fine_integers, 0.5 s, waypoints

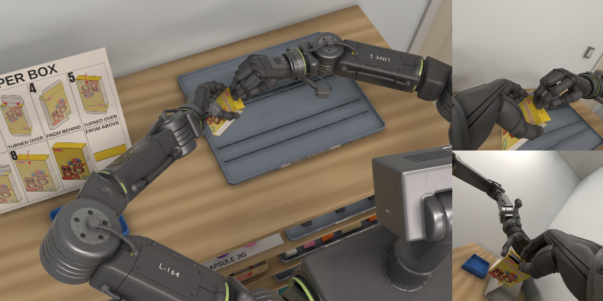R 533 45 228, 1 77 -63, 6 63 77, 5, tips 12 30 104, 20 47 105, 5 48 105, -8 34 56, -17 33 50. L 531 68 216, -2 -81 -58, -100 3 -1, 55, tips 13 -6 104, 17 -74 106, 3 -74 105, -11 -73 102, -23 -70 92. Base. Camera -112 394 1182, 47 -24 -85, -40 -91 3
53279,4490,22764,-948,-28195,-13354,502,1244,3028,10428,1962,4743,10513,531,4837,10544,-809,3391,5567,-1740,3296,5011,53112,6826,21606,16182,-16804,8399,5536,1259,-592,10444,1718,-7397,10588,282,-7379,10536,-1121,-7343,10195,-2300,-7003,9176,0,0,0

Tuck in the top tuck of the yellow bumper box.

53163,3793,22457,-957,-28123,-13556,175,1239,3313,10440,2066,4766,10521,530,4692,10500,-814,3394,5582,-1807,3296,5017,53096,6683,21722,16155,-16812,8416,4034,1514,-2889,10146,1702,-6274,10536,389,-6683,10438,-1011,-6966,10171,-2318,-6939,9179,2,-7,2
